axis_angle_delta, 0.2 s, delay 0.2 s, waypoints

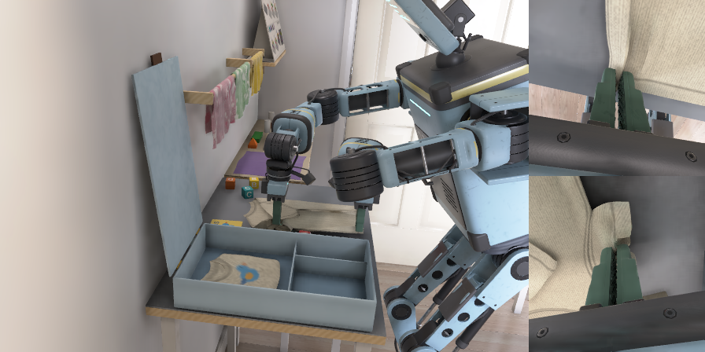R 523 63 51, 1 5 -100, 14 99 5, 3. L 288 44 27, 0 5 -100, -14 -99 -5, 5. Base. Camera 573 1206 648, -1 -92 -38, -100 0 4

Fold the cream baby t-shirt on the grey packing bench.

right position: -0.9 -3.1 1.8; rotation: 0.99 -0.10 -0.01 5.8; gripper: 0.1
left position: -0.2 -1.1 0.8; rotation: 0.99 -0.15 0.01 5.6; gripper: 0.7
base: 0.0 -0.1 0.0
